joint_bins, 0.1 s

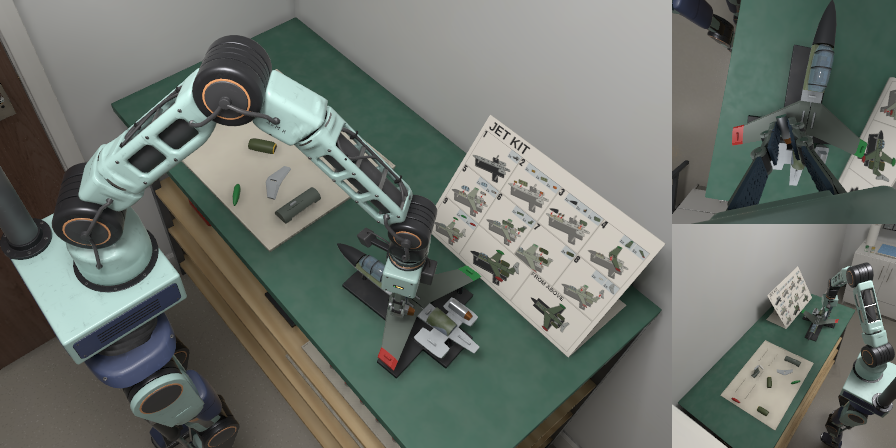R joints 35 40 -11 99 17 43 1, 417 -343 118, 5 4 -100, 84 54 7, 17. Torso joints 455. Base. Camera -74 -754 1203, 38 47 -80, 78 -62 0

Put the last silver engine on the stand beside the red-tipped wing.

129 136 122 115 133 132 145 26 128 128 128 128
